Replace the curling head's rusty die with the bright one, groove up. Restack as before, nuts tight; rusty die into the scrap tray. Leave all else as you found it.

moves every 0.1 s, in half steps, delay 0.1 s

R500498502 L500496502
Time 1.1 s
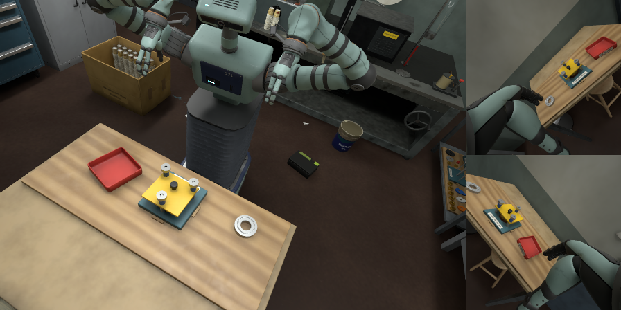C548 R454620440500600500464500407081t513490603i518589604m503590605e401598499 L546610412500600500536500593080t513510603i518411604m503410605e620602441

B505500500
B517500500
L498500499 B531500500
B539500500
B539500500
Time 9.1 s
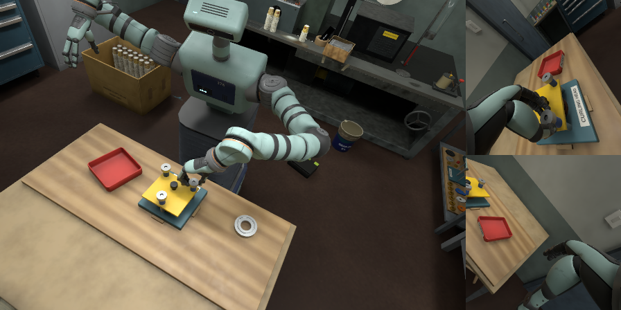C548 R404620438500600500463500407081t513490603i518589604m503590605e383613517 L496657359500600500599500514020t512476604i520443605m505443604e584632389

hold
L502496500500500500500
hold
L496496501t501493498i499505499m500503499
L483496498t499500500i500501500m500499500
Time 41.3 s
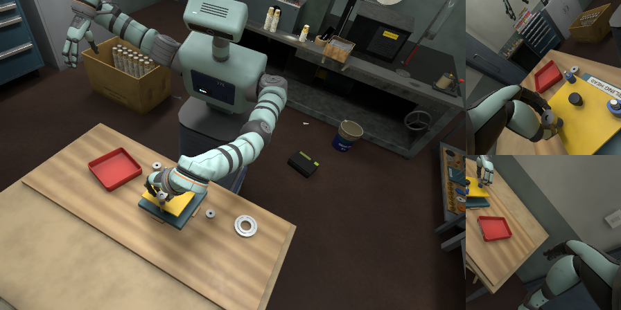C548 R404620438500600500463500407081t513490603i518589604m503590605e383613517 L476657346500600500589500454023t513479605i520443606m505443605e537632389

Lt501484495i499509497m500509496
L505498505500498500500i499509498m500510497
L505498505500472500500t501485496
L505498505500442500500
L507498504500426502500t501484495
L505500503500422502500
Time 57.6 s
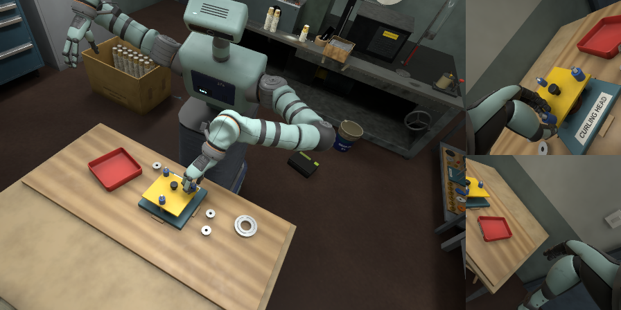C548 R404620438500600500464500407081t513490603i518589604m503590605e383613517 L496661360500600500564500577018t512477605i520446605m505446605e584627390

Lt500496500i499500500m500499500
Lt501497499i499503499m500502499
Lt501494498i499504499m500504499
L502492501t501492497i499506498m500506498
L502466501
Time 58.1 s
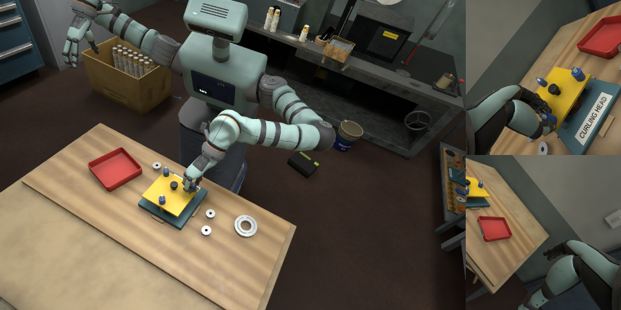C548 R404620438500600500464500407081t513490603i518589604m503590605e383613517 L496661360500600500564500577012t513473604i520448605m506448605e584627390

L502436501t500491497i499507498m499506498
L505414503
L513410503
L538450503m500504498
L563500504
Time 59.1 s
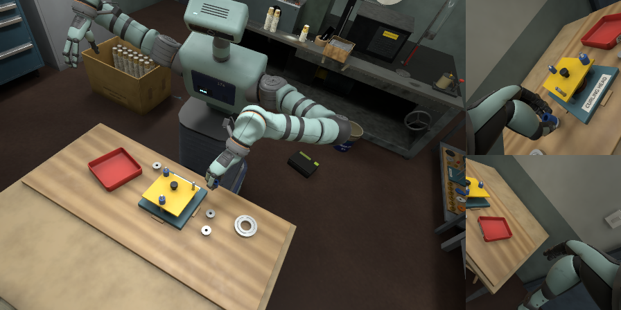C548 R404620438500600500464500407081t513490603i518589604m503590605e383613517 L512658360500600500564500577011t512473604i520450605m505449605e598626397

L511576504
L507554503
L504532501
L502514501
hold
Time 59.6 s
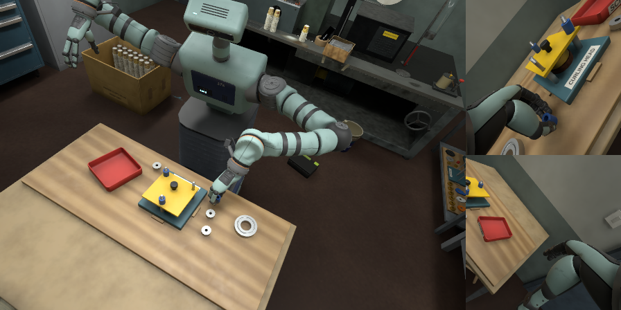C548 R404620438500600500464500407081t513490603i518589604m503590605e383613517 L515677360500600500564500577011t512473604i520450605m505449605e602633398

hold
hold
Lt500495498i500503499m500502499
Lt500498500i500501500m500501500
Lt500501500i500499500m500499500
Lt500501500i500498500
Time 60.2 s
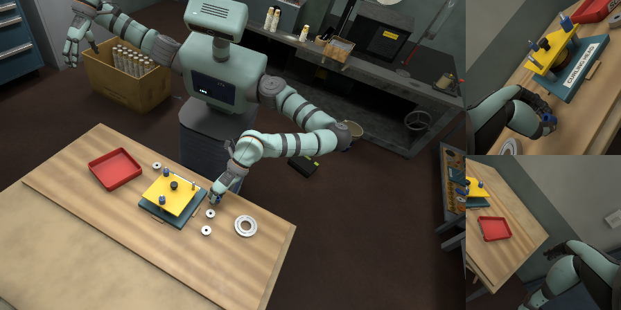C548 R404620438500600500464500407081t513490603i518589604m503590605e383613517 L515677360500600500564500577012t512474604i520450605m505449605e602633398

Lt500502500i500498500m500498500
Lt500502500i500497500m500497500
Lt500505500i500494500m500494500
Lt501506500i500492500m500493500
hold
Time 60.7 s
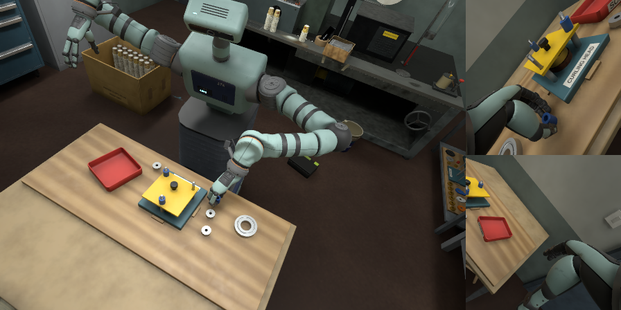C548 R404620438500600500464500407081t513490603i518589604m503590605e383613517 L515677360500600500564500577021t512478605i520444605m505444605e602633398

hold
hold
Lt500501500
L500492502
L499462502
L495430503500502502500
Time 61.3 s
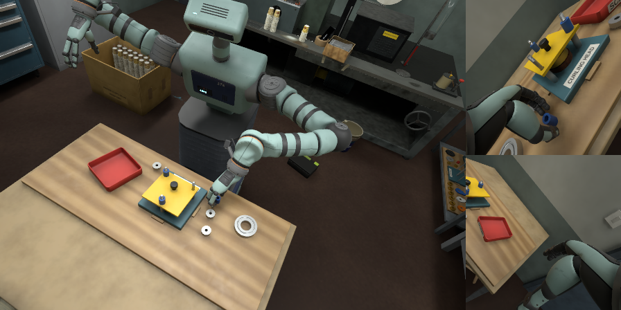C548 R404620438500600500464500407081t513490603i518589604m503590605e383613517 L515674360500600500564500577030t513482605i520439605m505440605e602632398

L483408506500504500500e480462494
L469398509500506500500
L450404514500508500500
L432414518500510500500
L419426521500510500500
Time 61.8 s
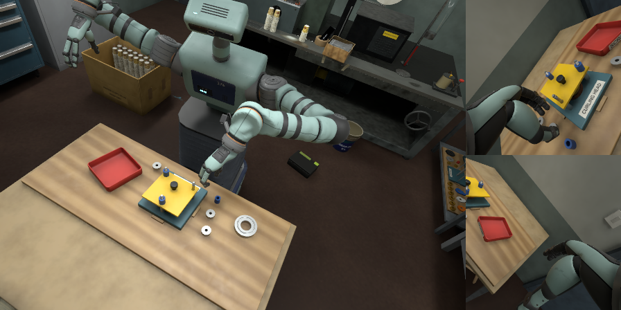C548 R404620438500600500463500407081t513490603i518589604m503590605e383613517 L506652363500600500568500573030t513482605i520439605m505440605e595624396

L411440523498508500500
L405456525498508500500
L403474525500510502500
L419514521500512502500
L440556516499512502500
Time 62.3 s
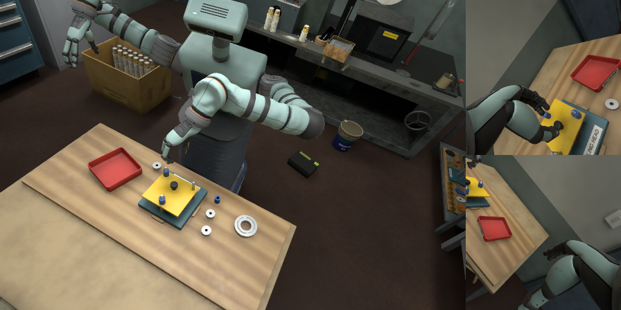C548 R404620438500600500464500407081t513490603i518589604m503590605e383613517 L478642369501600501575499566030t513482605i520439605m505440605e568617389

L471582509
L495586503
L502566501
L503540503
L503518503
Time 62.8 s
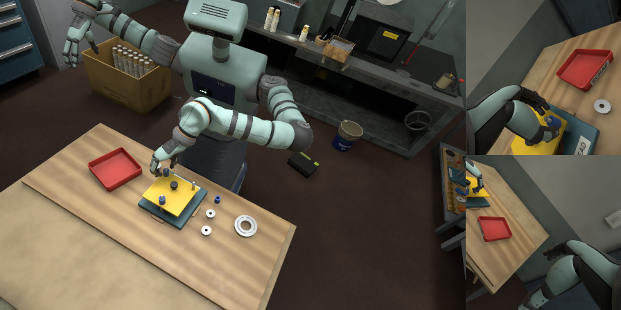C548 R404620438500600500464500407081t513490603i518589604m503590605e383613517 L474661370500600500577500564030t513482605i520439605m505440605e566627386

hold
hold
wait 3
L504496501
hold
hold
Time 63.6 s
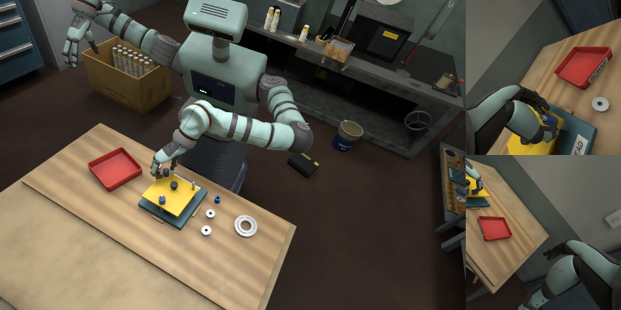C548 R404620438500600500464500407081t513490603i518589604m503590605e383613517 L474661370499600500577500564030t513482605i520439605m505440605e567628386

hold
Lt500494500i500506500m500505500
Lt500490500i500511500m500510500
Lt500495499i500502499m500502499
Lt500499500i500502500m500501500
Lt500501500i500503500m500504500
Lt500497500i500503500m500503500
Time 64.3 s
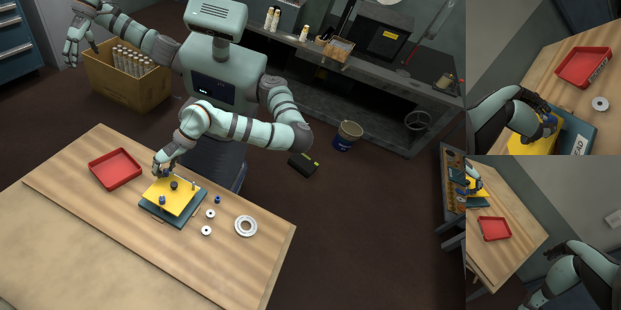C548 R404620438500600500464500407081t513490603i518589604m503590605e383613517 L474661370499600500577500564018t513476604i520445605m505445605e567628386

Lt501492498i499505499m500504499
Lt500496500i500502500m500502500
Li500502500m500501500
Lt500494498i499504499m500503499
Lt501490497i499505498m500505498
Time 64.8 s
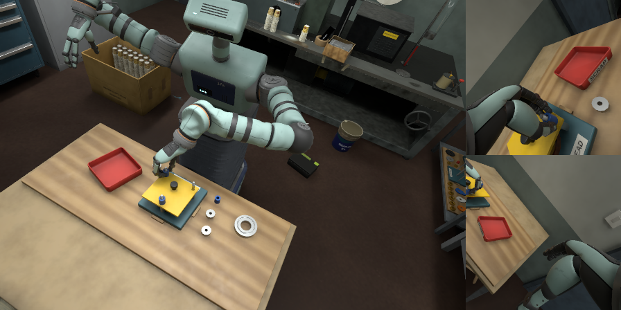C548 R404620438500600500464500407081t513490603i518589604m503590605e383613517 L474661370499600500577500564013t513474605i520449606m505448605e567628386

hold
L502480501t501490497i499506498m500505498
L502450501
L499424504500504500500
L496408509500510500500t501490497i499505499
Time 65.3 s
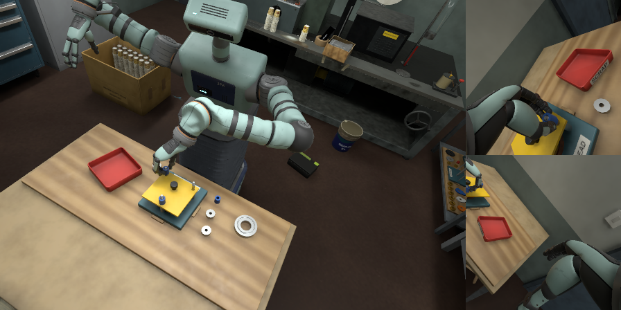C548 R404620438500600500464500407081t513490603i518589604m503590605e383613517 L474657370500600500577500564011t513473604i520450605m506450605e566625387

L485420524500518500500
L470452546500528500500
L457490564500532500500
L453524569500528500500
L455548568500526500500
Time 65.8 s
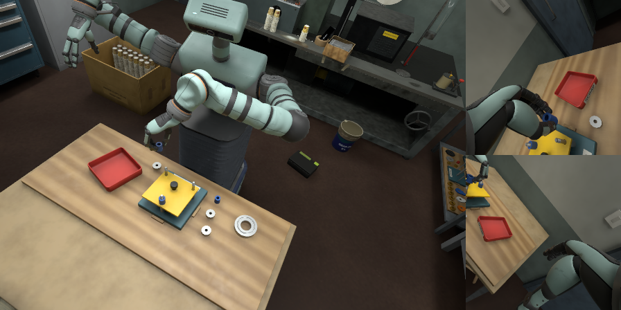C548 R404620438500600500463500407081t513490603i518589604m503590605e383613517 L468642379500600500588500547011t513473604i520450605m506450605e560619388

L457564564500524500500
L465574553500522502500t501492498
L473584543500522502500t500493498i499504498m500503499
L481586533500520500500
L487582524500518500500i500504499
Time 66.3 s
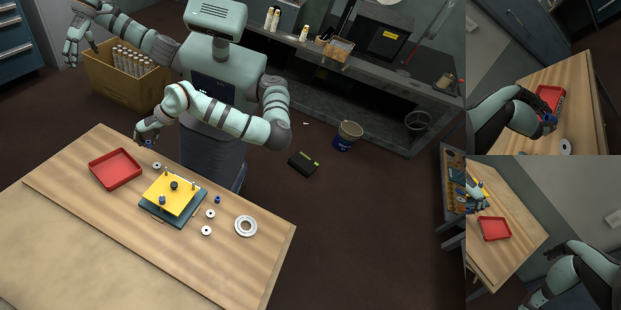C548 R404620438500600500464500407081t513490603i518589604m503590605e383613517 L456661395500600500597500526011t513473604i520450605m506450605e551630386

L493566514500514500500t501493498
L499544506
L503522503
L502506501500500502500
hold
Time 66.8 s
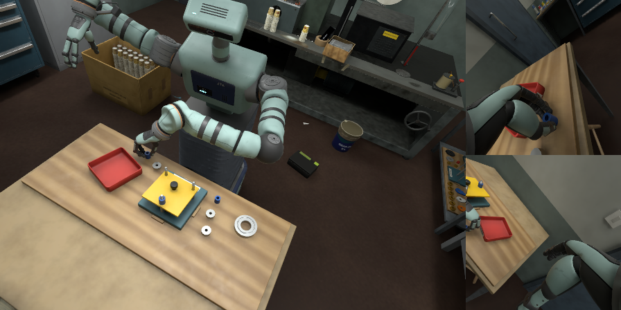C548 R404620438500600500464500407081t513490603i518589604m503590605e383613517 L454677398500600500599500517011t513474604i521450605m506449605e549641386

hold
Lt501494499i499502499
L502498501t500498500i500501500m500501500
Lt500501500i500499500m500499500
Lt500501500i500499500m500498500
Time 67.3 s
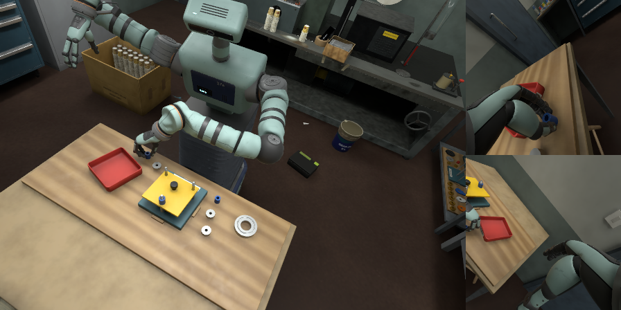C548 R404620438500600500464500407081t513490603i518589604m503590605e383613517 L454677398500600500599500517012t512475605i521450606m506449605e549642386

Lt500502500i500498500m500498500
Lt500502500i500497500m500497500
Lt500505500i500493500m500494500
Lt500506500i500491500m500493500
Lm500494500
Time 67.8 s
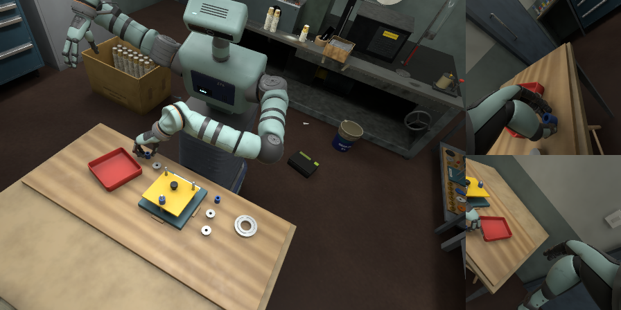C548 R404620438500600500464500407081t513490603i518589604m503590605e383613517 L454677398500600500599500517019t512478605i521446605m506445605e549642386

hold
hold
hold
L502492501
L504464499500498500500i499500500
L506432492500494500500t501500500
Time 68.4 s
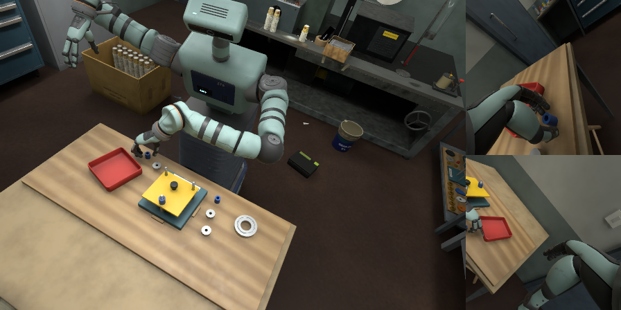C548 R404620438500600500464500407081t513490603i518589604m503590605e383613517 L454676398500600500599500517030t512482605i521439606m506439605e549640386

L514414474500484500500
L522410456500474500500
L530420437500472500500
L537430423500474500500
L539442415500476500500
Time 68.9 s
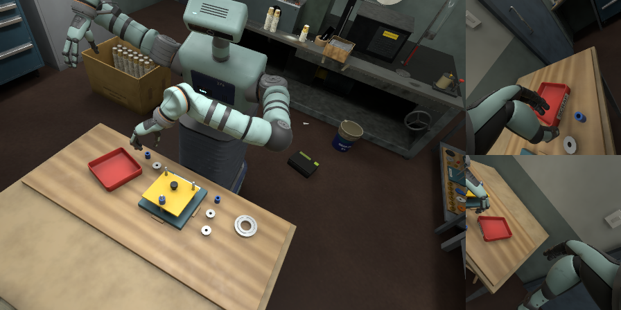C548 R404620438500600500464500407081t513490603i518589604m503590605e383613517 L459655386500600500594500535030t513482605i520439606m506439605e554626387

L540450410498476500500
L542458408498476500500
L544464407498474500500
L545474403498472499500
L544488407500470500500
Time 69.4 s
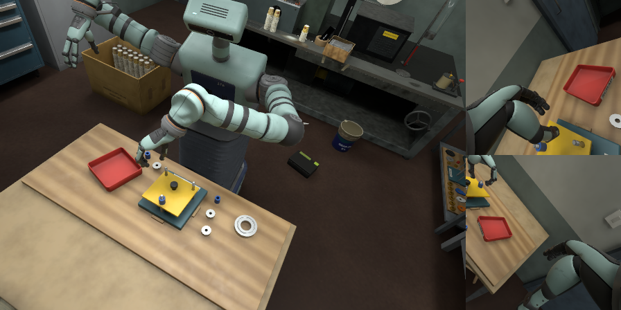C548 R404620438500600500464500407081t513490603i518589604m503590605e383613517 L469644363500600500584500554030t513482605i520439606m506439605e559622387

L533514431500470500500
L521540458498474499500
L510566481498484499500
L503578497498494500500
L502564501
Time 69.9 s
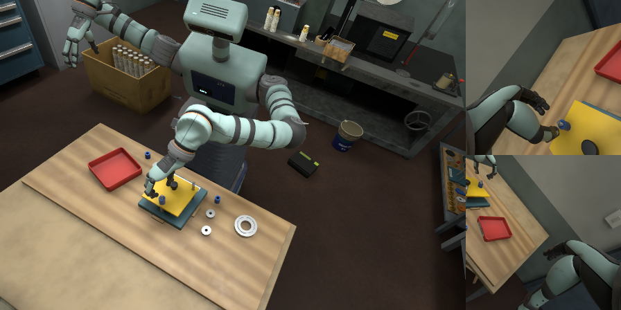C548 R404620438500600500464500407081t513490603i518589604m503590605e383613517 L476651347500600501569499572030t513482605i520439606m506439605e560625387

L503540503
L503518503
hold
hold
hold
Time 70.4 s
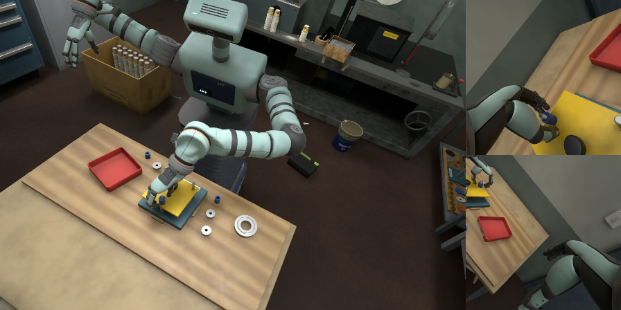C548 R404620438500600500464500407081t513490603i518589604m503590605e383613517 L476662347500600500569500573030t513482605i520439606m506439605e562630386

hold
Lt500494500i500506500m500505500
Lt500489500i500511500m500511500
Lt500495499i500503499m499502499
Lt500499500i500502500m500501500
Lt500497500i500503500m500503500
Lt500497500i500503500m500503500
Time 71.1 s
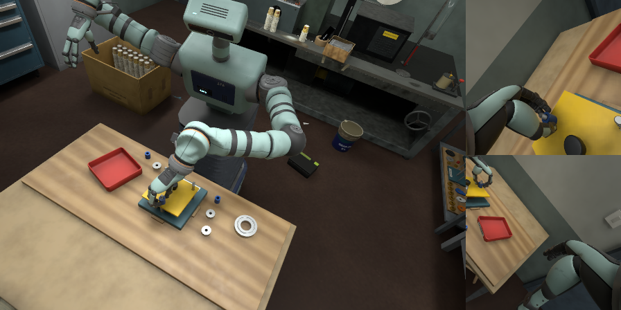C548 R404620438500600500464500407081t513490603i518589604m503590605e383613517 L476662347500600500569500573017t513475604i520445605m505445605e562630386

Lt500499500m500501500
Lt500499500i500501500m500501500
Lt500495498i500503499m500503499
Lt501490497i499505498m500505498
L502480501
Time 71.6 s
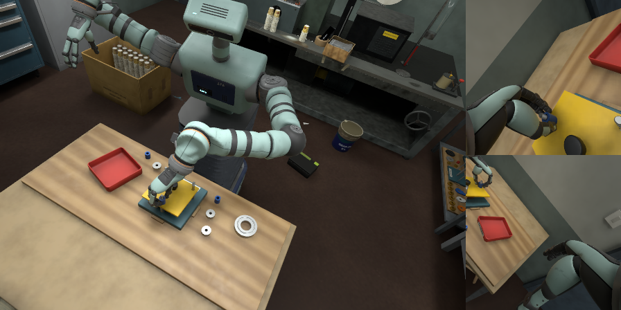C548 R404620438500600500464500407081t513490603i518589604m503590605e383613517 L476662347500600500569500573013t513474604i520448605m506448605e562630386

L502452501
L500426502
L499408504i500505499m499504499
L487416513t501491498
L462444530
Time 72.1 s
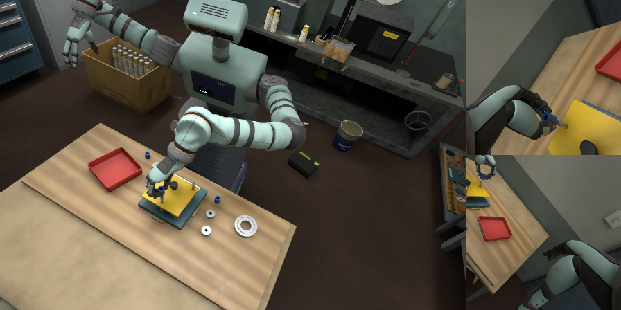C548 R404620438500600500464500407081t513490603i518589604m503590605e383613517 L475648347500600500569500573011t513473604i520449605m506448605e560624387

L442484541t501490497
L436526544m500504498
L442556542
L452572538
L458580532
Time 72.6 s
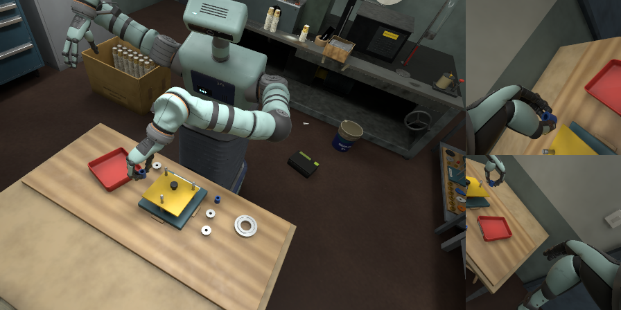C548 R404620438500600500463500407081t513490603i518589604m503590605e383613517 L459650358501600500569500573010t513472604i520449605m505448605e546623388

L467584526e477538497
L476584520
L487578513
L494564508
L499542504
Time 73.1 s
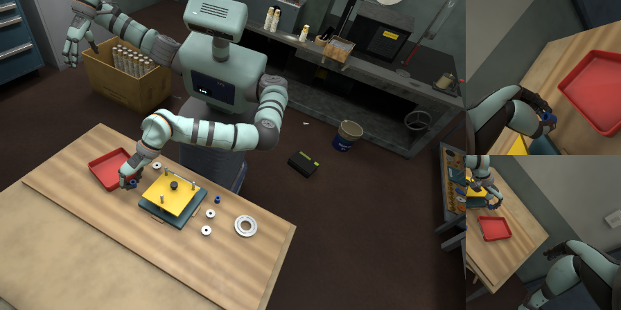C548 R404620438500600500464500407081t513490603i518589604m503590605e383613517 L452673363501600500569500573010t513472604i521449605m505448605e542634387

L502520501
L502506501
hold
hold
hold
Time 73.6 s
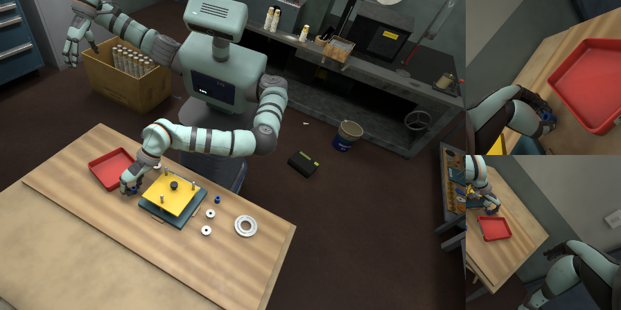C548 R404620438500600500464500407081t513490603i518589604m503590605e383613517 L451677363500600500569500573010t513472604i520449605m505448605e542635387

Lt500496499i499503499m500502499
Lt500499500i500500501m500500501
Lt500501500i500499500m500499500
Lt500501500i500498500m500498500
Lt500502499i500498499m500498499
Lt500503500i500497500m500497500
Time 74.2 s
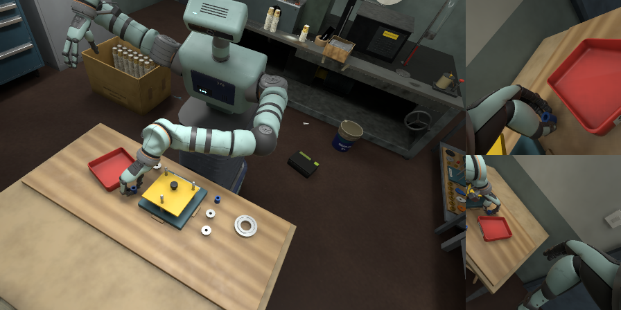C548 R404620438500600500464500407081t513490603i518589604m503590605e383613517 L451678363500600500569500573014t513474604i520447606m505447605e542635387

Lt500507500i500493500m500493500
Lt500507500
Lt500505500
hold
hold
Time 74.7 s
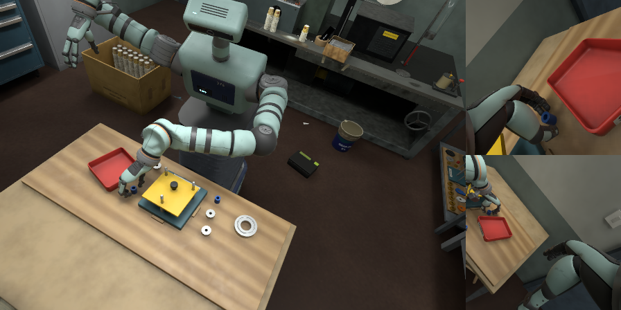C548 R404620438500600500464500407081t513490603i518589604m503590605e383613517 L451678363500600500569500573029t513481604i520440605m505439605e542636387

hold
L504480501
L506450501
L515424501500494500500
L531410499500488500500t500501500
L549410497500484500500
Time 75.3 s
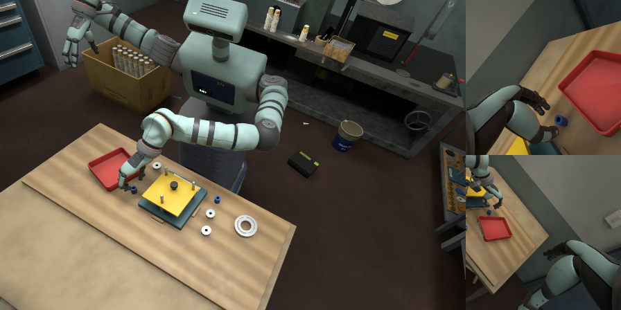C548 R404620438500600500464500407081t513490603i518589604m503590605e383613517 L453666363500600500567500575029t513481604i520440605m505439605e543630388

L566418493500484500500
L580430489500484500500
L588444489500482500500
L586470492500480500500
L576508492500478498500
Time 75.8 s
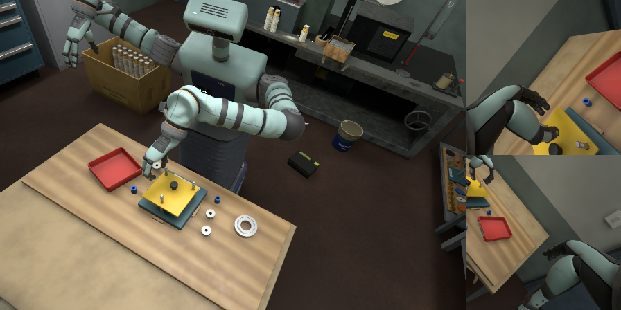C548 R404620438500600500464500407081t513490603i518589604m503590605e383613517 L473648360499600500554501584030t512482604i520440605m505439605e557618389

L554542493501482498500
L524568498
L506568501
L502546501
L502524501
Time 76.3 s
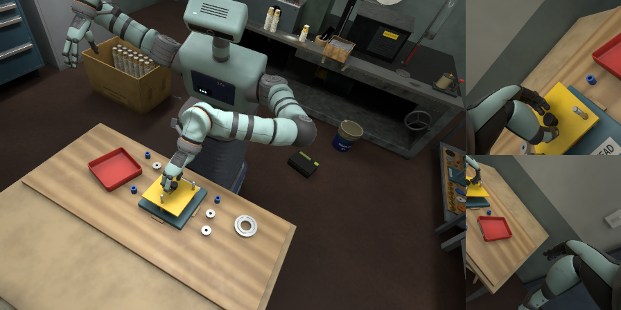C548 R404620438500600500464500407081t513490603i518589604m503590605e383613517 L482662359500600500545500589030t512482604i520440605m505439605e567623387

hold
hold
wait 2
Lt500496500i500505500m500504500
hold
Lt500496500i500506500m500504500
